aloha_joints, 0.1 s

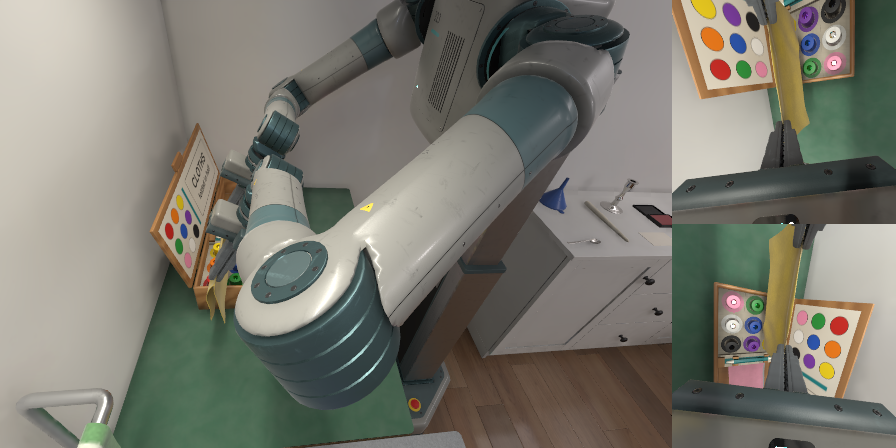R joints 49 17 -79 114 24 -100 -7, 550 -1 1006, 47 0 -88, 88 0 47, 2. L joints 71 41 -106 125 33 -77 6, 550 175 1006, 47 0 -88, -88 -1 -47, 2. Torso joints 938. Camera 429 639 1546, -17 -74 -65, -98 13 12
[1.239, 0.717, -1.846, 2.175, 0.569, -1.347, 0.109, 0.02, 0.858, 0.296, -1.380, 1.986, 0.421, -1.749, -0.125, 0.02, 0.938]

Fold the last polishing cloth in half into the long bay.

[1.239, 0.717, -1.846, 2.175, 0.568, -1.347, 0.109, 0.02, 0.845, 0.291, -1.365, 1.984, 0.410, -1.757, -0.139, 0.02, 0.938]
